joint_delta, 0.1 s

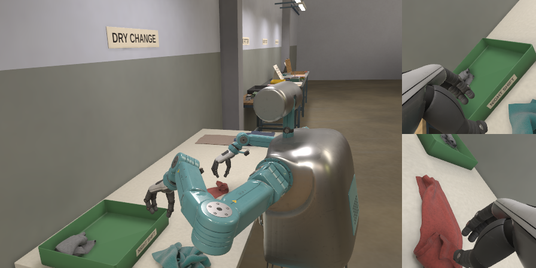R joints 45 64 -34 107 79 -57 -12, 525 -299 889, 8 7 -99, 76 64 10, 26, tips 15 26 124, 21 67 125, 4 67 126. L joints 58 94 -34 141 71 -69 53, 418 336 1021, 8 -1 -100, -100 0 -8, 43, tips 15 -18 124, 21 -75 125, 4 -76 126. Torso joints 247. Base. Camera -203 1063 1539, 51 -82 -26, -86 -51 -5

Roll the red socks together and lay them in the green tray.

R414564538533555602461501t500500500i500500500 L500499500500499498500501t500500500m500501499 B500500500
